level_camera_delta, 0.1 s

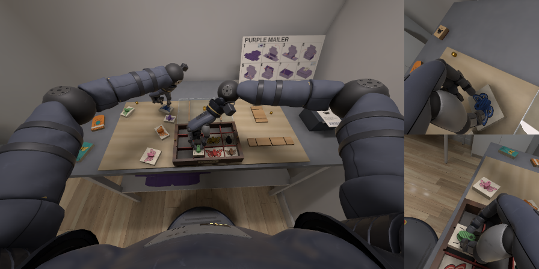R -13 442 261, 2 90 -44, -100 -1 -6, 1, tips 16 36 124, 16 60 125, 7 44 66, -10 41 59, -21 41 53. L -191 467 529, 0 100 0, 89 0 -45, 14, tips 15 -26 125, 15 -68 125, 7 -43 74, -10 -40 66, -21 -39 60. Base. Camera 524, 0 81 58, 100 0 0

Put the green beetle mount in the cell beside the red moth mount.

R501503500500498500499t500505499i501495498m500500500r500500500l500500500 L500500500500500500499t500500500i500500500m500500500r500500500l500500500 B500500500
